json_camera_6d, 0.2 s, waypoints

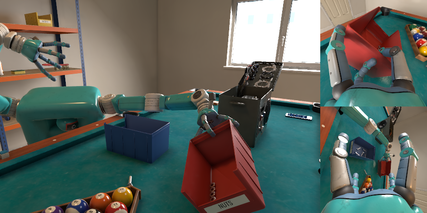R -382 -172 821, 82 34 45, 50 -8 -86, 126, tips 0 -73 123, 72 0 123, 0 72 123, -72 0 123. L 175 99 680, 3 58 -82, -68 -59 -44, 0, tips 0 9 112, 77 0 121, 0 -1 101, -87 0 115. Camera 433, 0 -96 -27
{"right": {"position": [-0.382, -0.172, 0.821], "rotation": [0.256, -0.936, 0.241, 0.505, -0.083, -0.859], "gripper": 0.126, "thumb": [0.000, -0.073, 0.123], "index": [0.072, 0.000, 0.123], "middle": [0.000, 0.072, 0.123], "ring": [-0.072, 0.000, 0.123]}, "left": {"position": [0.175, 0.099, 0.680], "rotation": [0.731, -0.571, -0.373, -0.682, -0.585, -0.440], "gripper": 0.000, "thumb": [0.000, 0.009, 0.112], "index": [0.077, 0.000, 0.121], "middle": [0.000, -0.001, 0.101], "ring": [-0.087, 0.000, 0.115]}}

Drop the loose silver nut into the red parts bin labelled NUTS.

{"right": {"position": [-0.383, -0.172, 0.821], "rotation": [0.256, -0.936, 0.241, 0.505, -0.083, -0.859], "gripper": 0.126, "thumb": [0.000, -0.073, 0.123], "index": [0.072, 0.000, 0.123], "middle": [0.000, 0.072, 0.123], "ring": [-0.072, 0.000, 0.123]}, "left": {"position": [0.169, 0.097, 0.682], "rotation": [0.721, -0.570, -0.395, -0.693, -0.595, -0.406], "gripper": 0.000, "thumb": [0.000, 0.001, 0.105], "index": [0.075, 0.000, 0.122], "middle": [0.000, -0.002, 0.105], "ring": [-0.082, 0.000, 0.118]}}
